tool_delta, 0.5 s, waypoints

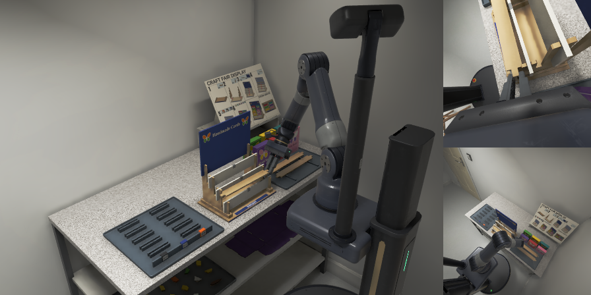R 186 920 1534, -43 81 -40, -68 0 74, 12. Base. Camera 1821, -1 46 89, 100 2 0

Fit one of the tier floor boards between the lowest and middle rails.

R496509506500500500491 B500500500
